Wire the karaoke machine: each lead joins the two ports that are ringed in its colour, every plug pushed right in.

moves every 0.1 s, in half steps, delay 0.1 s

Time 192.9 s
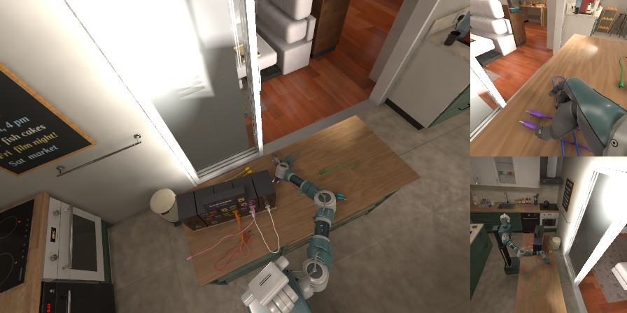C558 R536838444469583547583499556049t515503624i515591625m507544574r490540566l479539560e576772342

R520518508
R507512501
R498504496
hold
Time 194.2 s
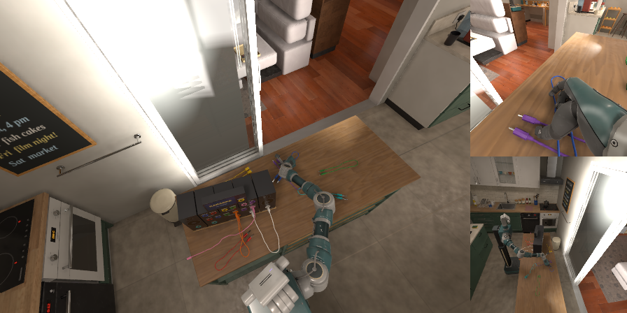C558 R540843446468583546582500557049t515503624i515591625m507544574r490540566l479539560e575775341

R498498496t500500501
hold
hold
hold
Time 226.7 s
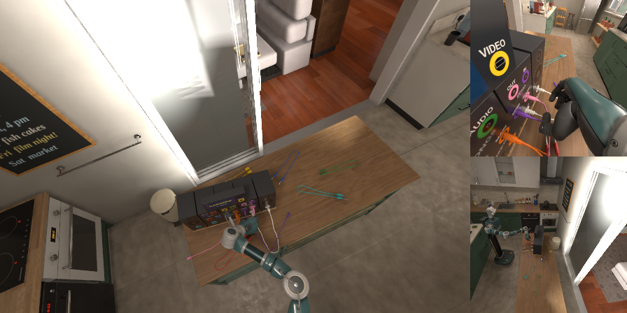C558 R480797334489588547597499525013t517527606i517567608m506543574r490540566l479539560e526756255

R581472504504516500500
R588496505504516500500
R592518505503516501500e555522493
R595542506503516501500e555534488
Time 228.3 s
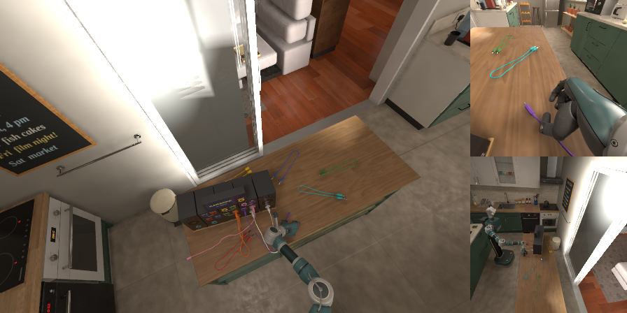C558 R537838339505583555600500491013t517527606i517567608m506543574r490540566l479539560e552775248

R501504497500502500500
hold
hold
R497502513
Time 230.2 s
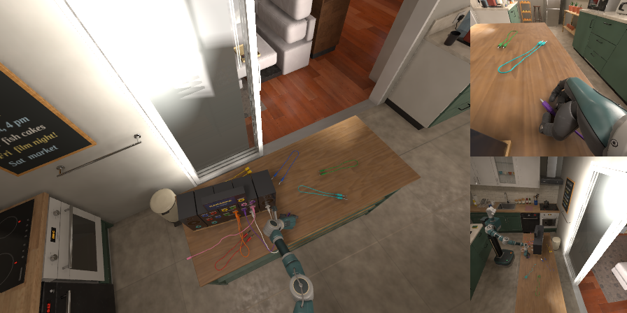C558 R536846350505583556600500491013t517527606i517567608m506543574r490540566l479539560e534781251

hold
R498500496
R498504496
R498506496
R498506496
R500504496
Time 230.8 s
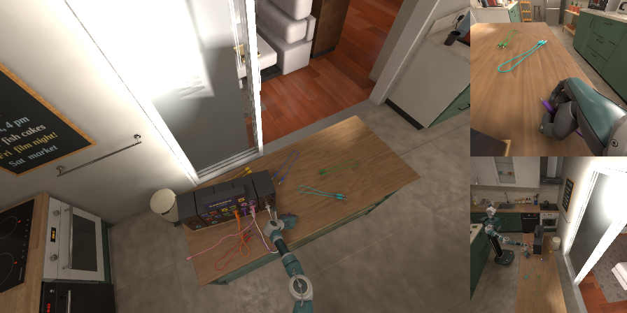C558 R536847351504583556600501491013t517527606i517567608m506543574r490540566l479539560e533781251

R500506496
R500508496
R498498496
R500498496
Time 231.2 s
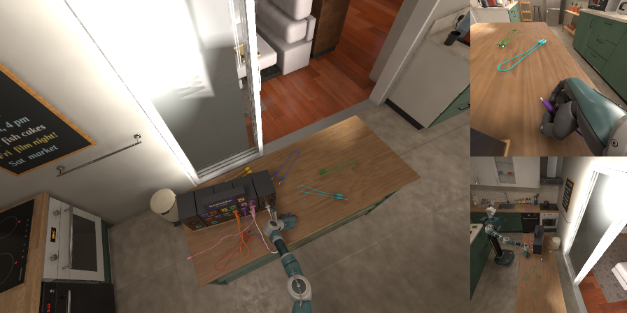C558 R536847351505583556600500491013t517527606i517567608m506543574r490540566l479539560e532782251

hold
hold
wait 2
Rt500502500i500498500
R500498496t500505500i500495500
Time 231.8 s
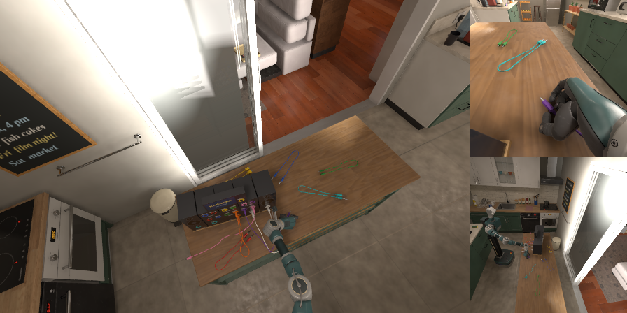C558 R536847351504583556600500491013t517527606i517567608m506543574r490540566l479539560e533781251

hold
Ri500495500
Ri500495500
Rt500501500i500495500
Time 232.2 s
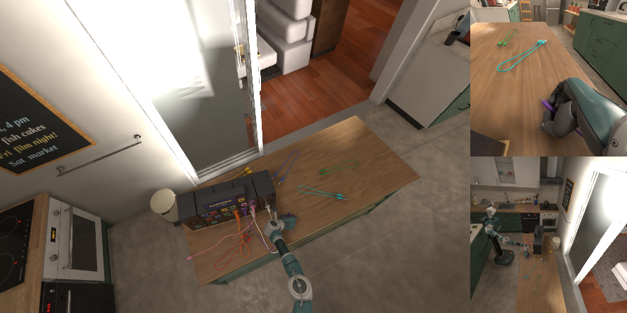C558 R536847350504583556600500491006t517532606i518562608m506543574r490540566l479539560e533781251

Rt500502500i500495500
R499500498i500499500
R499502498t501502499i501497498l500500499
R498502496t501507497i501493496m500500497r500500497l500500498
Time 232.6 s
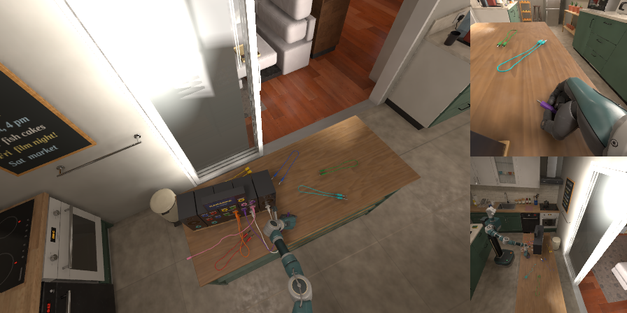C558 R536847351505583556600500491003t517533607i518558608m506543574r490540566l479539560e533781251

Rt501509495i502490494l501500497
R498504496500500500500t501509496m500500497r500500497
Ri502491496m500500497r500500497l501501497
Rm500500497r500500497
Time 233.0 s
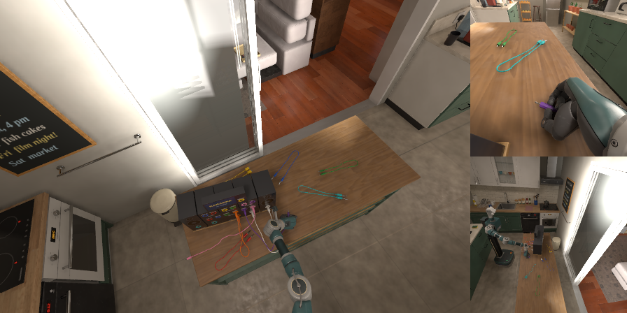C558 R536847351505583555600500491000t518535605i519556607m506543570r490540563l479539557e532782251

Rt501508497m500500497l500500498
Ri501490495m500500497r500501497l500500498
R496504497
Rt501509496m500500497r500501497l500501498
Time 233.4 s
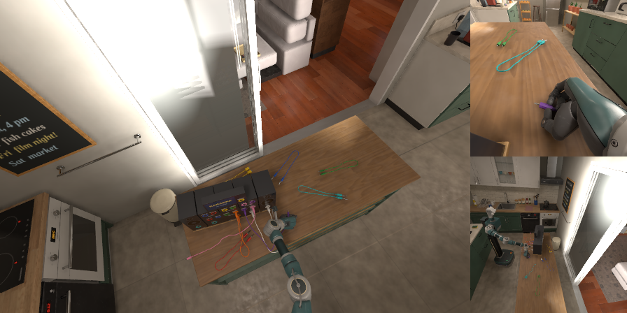C558 R536848351505583555600500491000t518535606i519556608m506543566r490541559l479540554e532782251

hold
hold
Rm500501499r500501498l500501499
R498498496t501512495i502488493
R497496495t502514493i503486491m500501499r500501499l500501499
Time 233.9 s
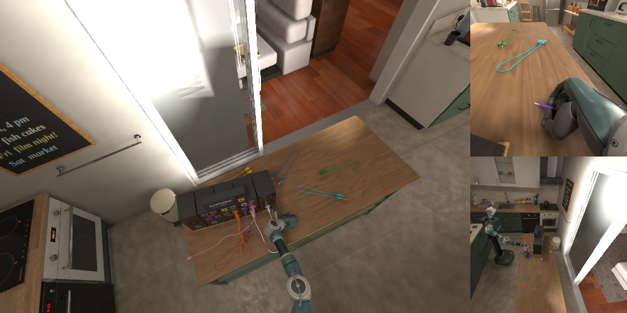C558 R536847351505583556600500491000t518535606i519556608m506544564r490542557l478541552e532782251

R496490496t502515493i502485491r500501499
R493476495t502512494i502487492m500501499
R487456493502498499500t501508496i501492495
R476438488502494499500t501507497i501493496
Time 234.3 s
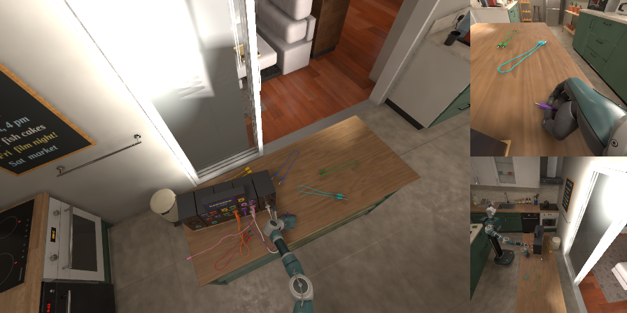C558 R536845350505583556600500491000t517535606i518556608m506545563r490543556l478542551e534781251

R460426482500490500500
R445414480498488501500
R436408479498486501500t502509496i502491495
R430408477500484500500t502510495i502489494
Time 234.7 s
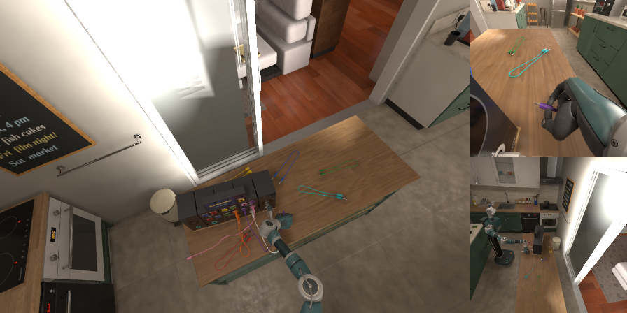C558 R527829347501583556600500498001t517535606i518556609m506545562r490543556l478542551e542773251

R429410475500484500500t502512494i502488492
R425414475500484500500t502513493i503487491
R420420475497484499500t502515492i502485490
R414426476497482499500t502512494i500487492
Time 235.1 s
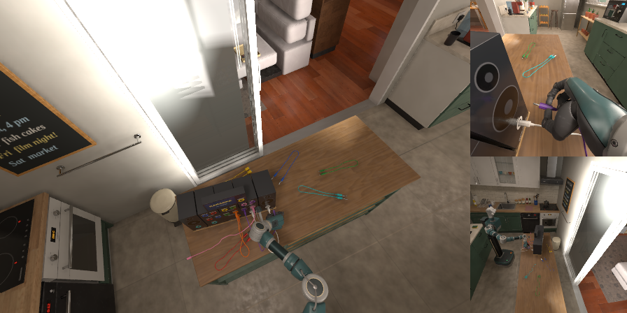C558 R512811343494583556600500510000t516535606i520556609m506545562r490543556l478542551e545764252

R412430477500482500500t502508496i500492495
R415434478500484500500t502507497
R424442487500486500500i501493496
R442458505500490500500
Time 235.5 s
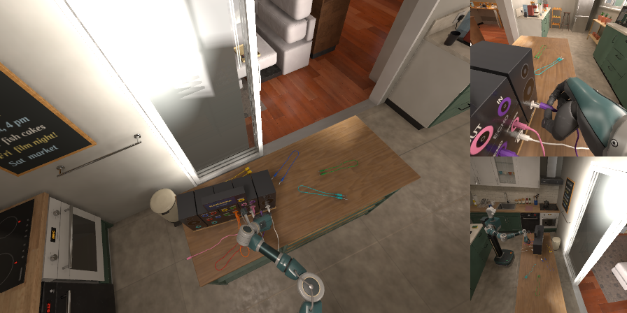C558 R495797338488583554598500521001t517535606i518556609m506545562r490543556l478542551e540757253

R461476520500494500500
R478490522
R491496518
hold
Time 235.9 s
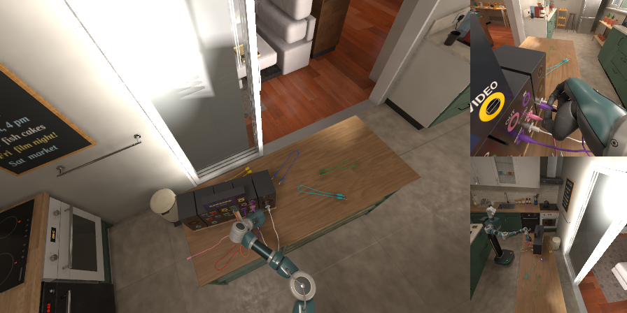C558 R488793342486584553597500525001t517535606i518556609m506545562r490543556l478542551e532754255

hold
R498498496
hold
hold
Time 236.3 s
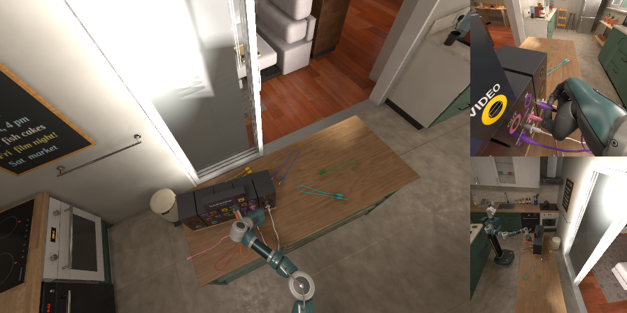C558 R488793343486584553597500525001t517535606i518556609m506545562r490543556l478542551e531754255

hold
hold
hold
R498498501496500500500
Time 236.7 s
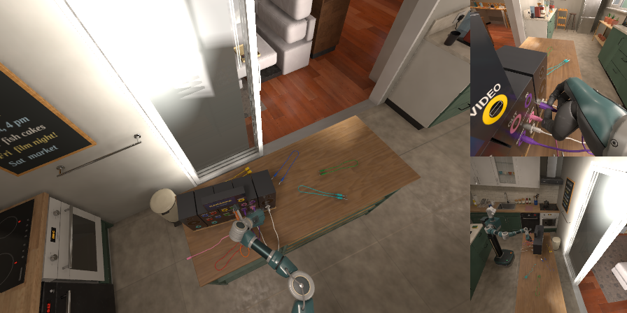C558 R488793343486584553597500525001t517535606i518556609m506545562r490543556l478542551e531754255

R498496505490498498500
R496494506487498497500
R496496506489498496500
R496496506
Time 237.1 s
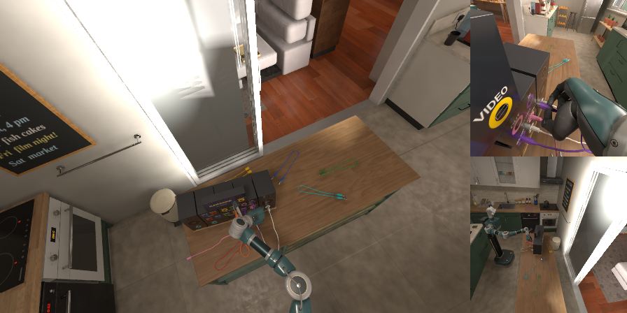C558 R487793344487587547597500526001t517535606i518556609m506545562r490543556l478542551e528753255

R496498506497500499500
R496498506
R496498506
R496498506
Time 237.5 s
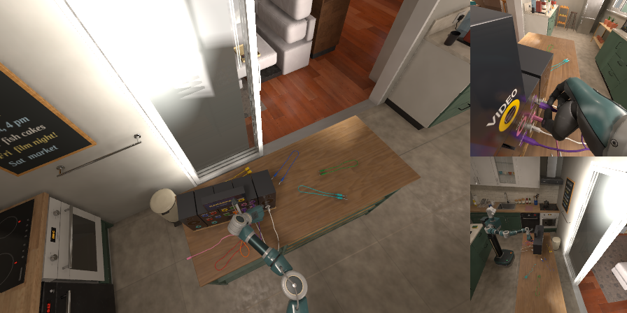C558 R487793346487588545596500526001t517535606i518556609m506545562r490543556l478542551e524753255

R496498506
R495498507
R495500507t502508496i502492495
R498500496t502510495i502490494
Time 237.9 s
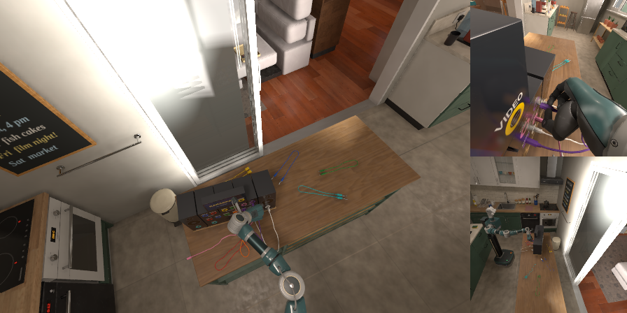C558 R487793348487588546597500526001t516535606i518556609m506545562r490543556l478542551e522753255

Rt502511495
Ri502489494
hold
hold
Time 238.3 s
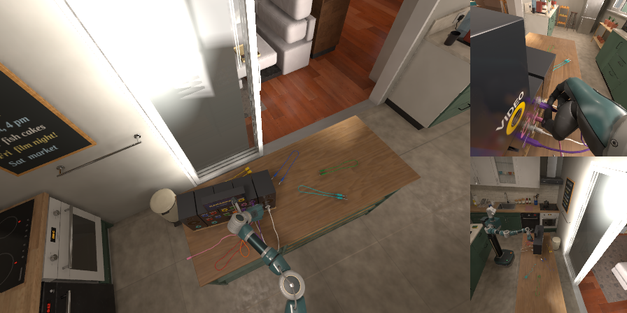C558 R487793348487588546596500526000t517535606i518556609m506545562r490543556l478542551e522753255

hold
Rt502512493i503488492
R498498496t503519488i504482487m500499501r500500501
R498496496t504524484i506478482
R499494498t504523484r499500500
Rt503519488i504481486m500501499r499501499l500500499
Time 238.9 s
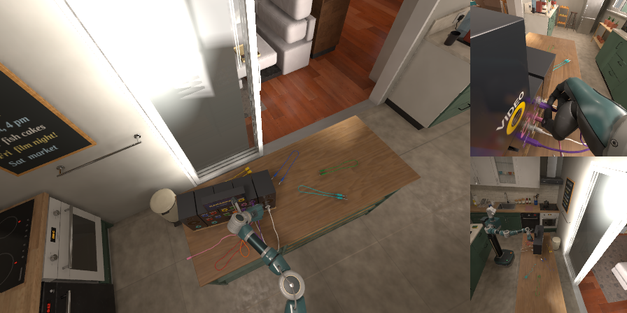C558 R487793348487588546597500526000t517535606i518556609m506545563r490543556l478542551e522753255

R496494502t502515491i503485490m500501498r500501498l500501499
R496496504502502499500
R494496505502504499500t504517489i504483487
R494498505t505520487i504480485m500500501r500500501l501499501
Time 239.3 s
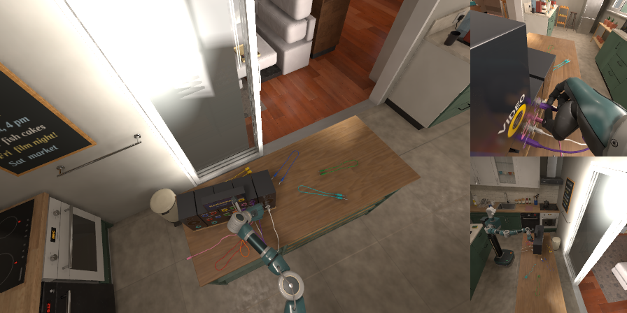C558 R487792348488588546597500526000t516536606i519556609m506545561r490543555l478543550e521752255

R493498508500502500500t505522486i505479483
R494500510500502500500t505524484i506477481
R492500511500502500500
R493500513500502500500
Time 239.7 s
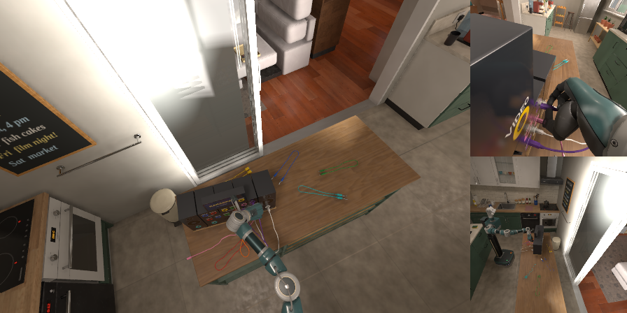C558 R487792349489588546597500523000t515536606i518556609m506545562r490543556l478542551e517753255

hold
hold
R496498504503500501500
hold
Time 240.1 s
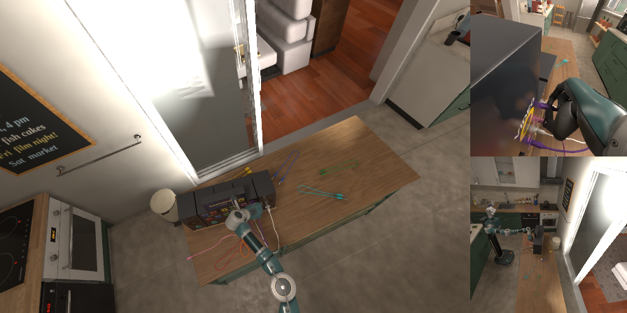C558 R486792350490588546598500522000t515536606i518556609m506545562r490543556l478542551e514753254

hold
R496500502t505520487i505480485
R497500499t502509496i502490495
R496500497t500499500i500500501
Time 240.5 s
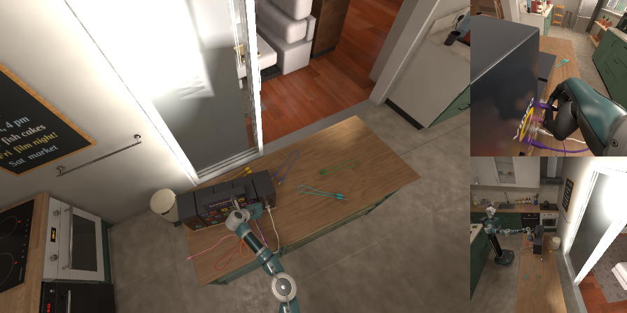C558 R486792350489588547598500522000t515536606i518556609m506545562r490543556l478542551e514753255

R496500497i500501500
R496496496t500498500i500502500
R498488492t500498500i500502499
R503476479t500495500i499504499
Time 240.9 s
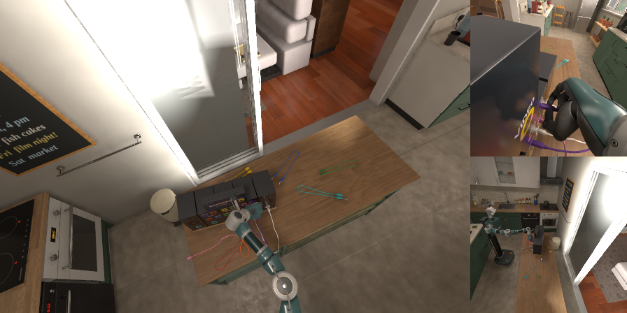C558 R486792351489588547598500522002t514534606i518558609m506545562r490543556l478542551e515753255

R507466465t501492500i499510499m500499505r500500503l500499501
R512460449t502495500i499508499m500498507r500498506l501498505
R513460442i499504499m500498507r500496505l500499504
R511468450m500500506r500498505l500499503
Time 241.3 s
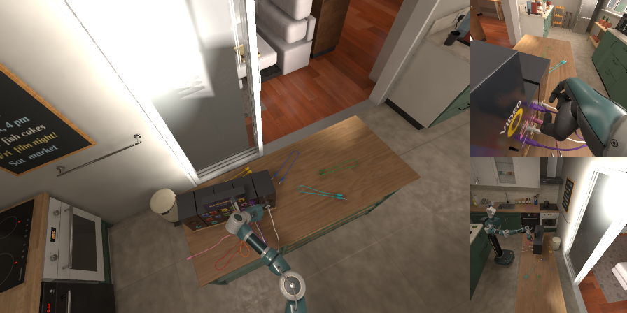C558 R487786345489588547598500522013t515527606i517567608m506544567r490543559l478540553e524749255

R506480463t501500500i500499500m500500505r500499504l501498503
R501492479r500501503
Rr500500502l501499502
hold
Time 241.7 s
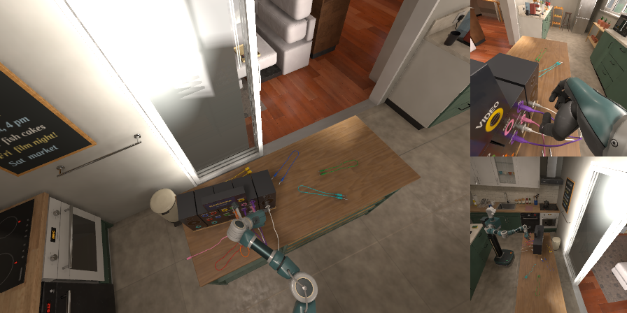C558 R489782337489588547598500522013t517527606i517567608m506543573r490540565l479538557e532747254

R499498498l500501501
hold
hold
Rl500500501
R496500497
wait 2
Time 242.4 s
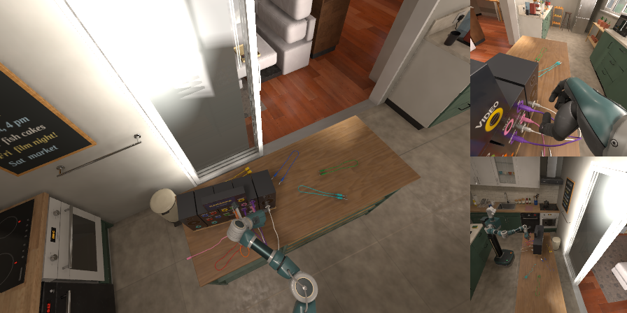C558 R489782337489588547598500522013t517527606i517566608m506543574r490540566l479539559e532747254

hold
R495492494500496500500
R493484490500492500500
R488474486502484499500
R484472481503476501500
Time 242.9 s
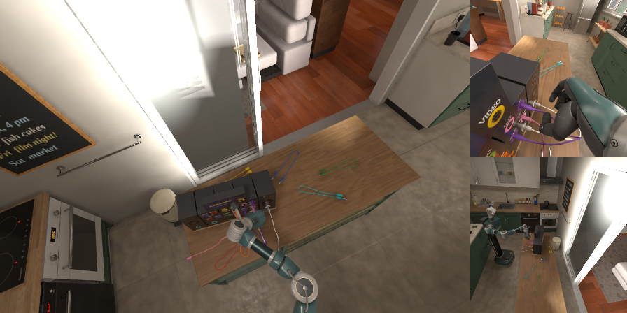C558 R488780337488588546597500525013t517527606i517566608m506543574r490540566l479539559e532746254

R478472478504470503500
R474476475502468504500
R473486478501468502500
R477498480501472502500
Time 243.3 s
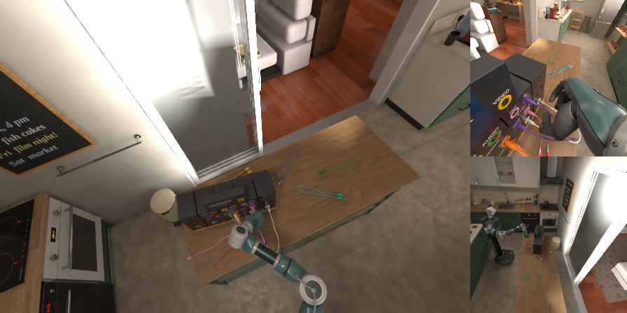C558 R484775333478587545590501543013t517527606i517566608m506543574r490540566l479539559e539744252

R484504486501478502500
R490504489500486500500
R495502494
R496500496500498500500
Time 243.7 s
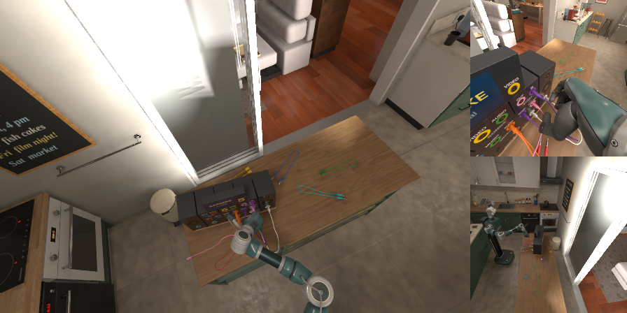C558 R481775330471586541582501557013t517527606i517566608m506543574r490540566l479539559e544744251

hold
hold
B500501501
B499508510
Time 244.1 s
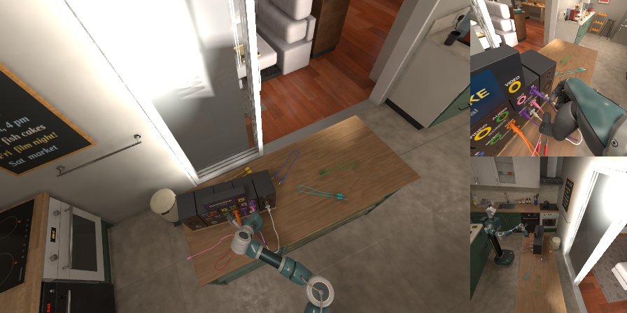C558 R480776330470586540582501558013t517527606i517566608m506543574r490540566l479539559e544745251

B497521527
B494536546
B492547560
B491551564
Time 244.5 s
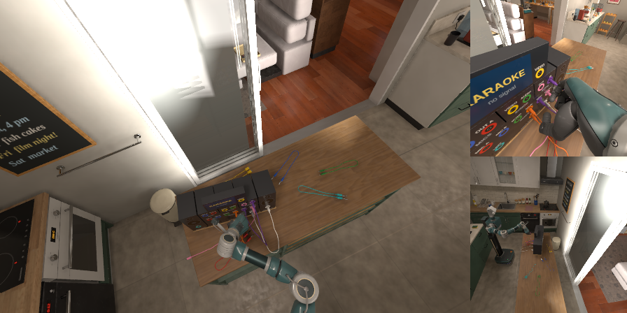C558 R456776326466586537576502565013t517527606i517566608m506543574r490540566l479539559e530745253

B492548560
B494538548
B496524531
hold
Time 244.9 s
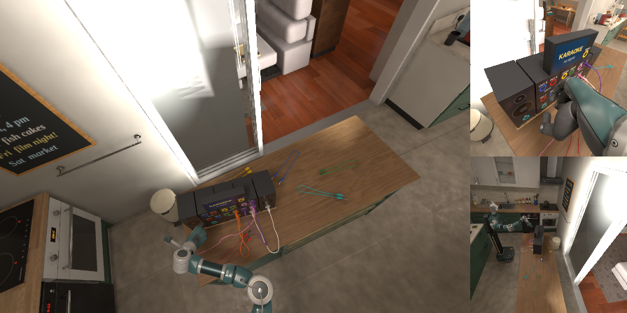C558 R409775312462587532565501576013t517527606i517566608m506543574r490540566l479539559e493744253

hold
hold
hold
hold
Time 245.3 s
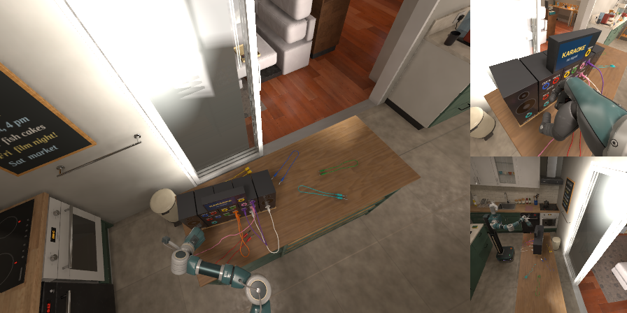C558 R409776312461586532565502576013t517527606i517566608m506543574r490540566l479539559e490745252

hold
hold
hold
hold
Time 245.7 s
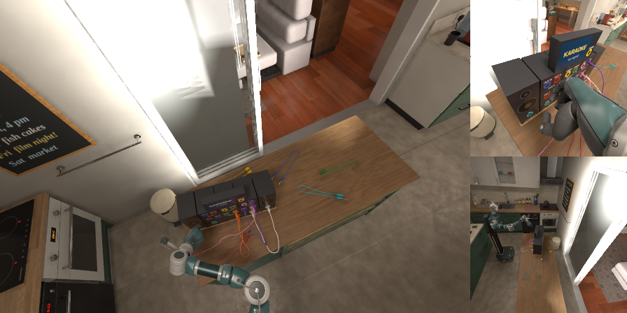C558 R408775311461586532565501576013t517527606i517566608m506543574r490540566l479539559e489745252

hold
R496504493500496500500
R492512488501492502500
R489522483501484502500
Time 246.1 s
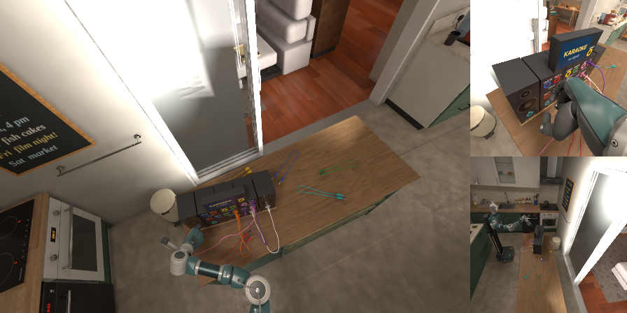C558 R408776311460586531563501577013t517527606i517566608m506543574r490540566l479539559e489745252

R485532479503476501500
R483542475503470501500
R479550472502466504500
R479554472502466504500
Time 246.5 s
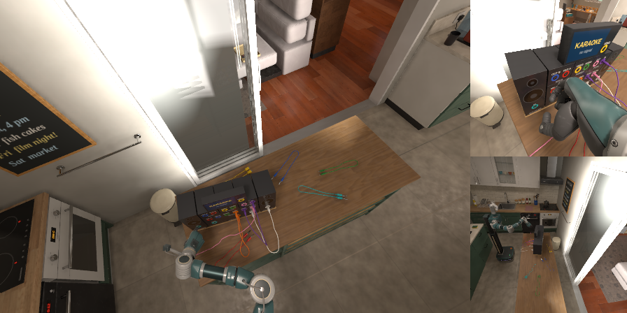C558 R404783307454586525549501587013t517527606i517566608m506543574r490540566l479539559e494748252

R478560471501466502500
R478566471501466502500
R479574472502466504500
R482584473502468504500
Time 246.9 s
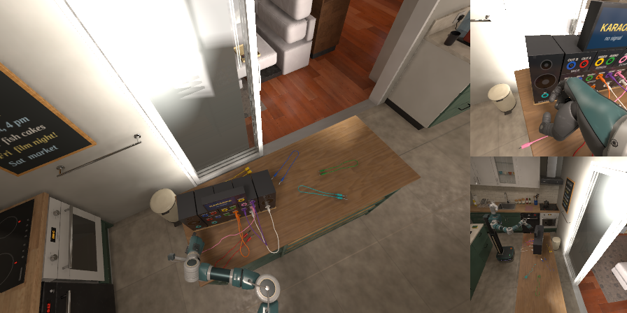C558 R400796301448584513526501596013t517527606i517566608m506543574r490540566l479539559e499755252

R483592475501470502500
R482598478501470502500
R483600479501472502500
R486592480501478502500
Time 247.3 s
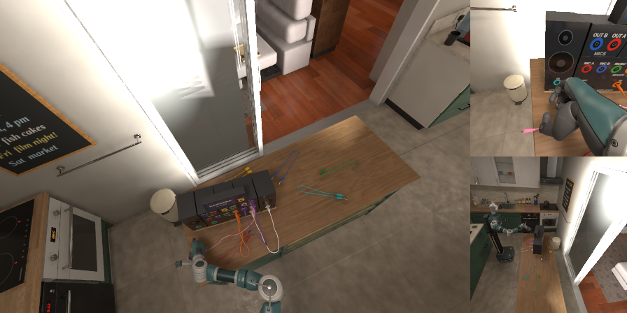C558 R396815296445584502505501600013t517527606i517566608m506543574r490540566l479539559e502765251

R488578481501482502500
R491556487501486502500
R496536491501492502500
R497514495
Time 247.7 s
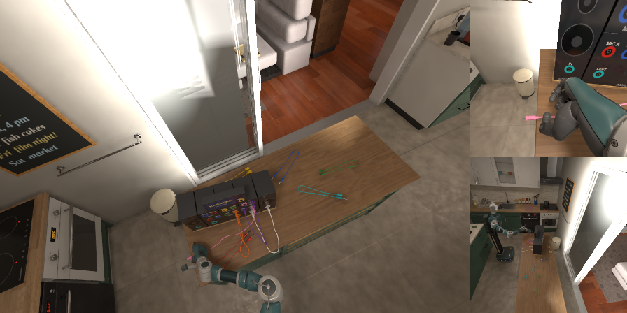C558 R394830293444583495493501600013t517527606i517566608m506543574r490540566l479539559e502773250

R498504496
R499498498502500499500
hold
hold
